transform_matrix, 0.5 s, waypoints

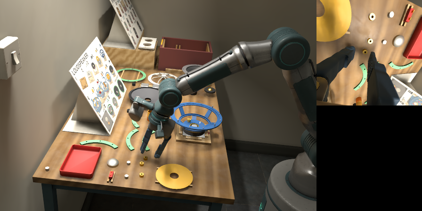R 600 253 44, 26 7 -96, 93 25 27, 38. Base. Camera 185 1121 762, 35 -80 -49, -90 -44 8
matrix: -0.263 0.928 0.263 0.600 0.965 0.254 0.071 0.253 -0.001 0.272 -0.962 0.044; gripper: 0.038
base: 0.000 0.000 0.000

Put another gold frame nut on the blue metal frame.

matrix: -0.264 0.927 0.265 0.605 0.965 0.253 0.075 0.255 0.003 0.275 -0.961 0.013; gripper: 0.016
